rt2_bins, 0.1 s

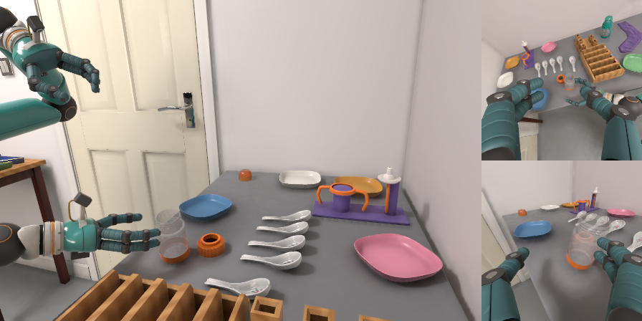R 483 321 72, 64 74 -22, 76 -65 2, 103, tips 0 -60 146, 12 61 146, -12 59 147. L 364 348 364, 80 -7 -60, -27 -93 -26, 56, tips 0 37 146, 12 -36 146, -12 -36 146. Base. Camera 838 -148 368, -26 92 -28, 97 25 -5

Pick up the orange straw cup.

0 128 127 130 128 128 128 48 128 128 128 128 127 129 128 128 128 128 128 128 128 128 128 141 128 128 128 128 128 128 128 128 128 128 128 128
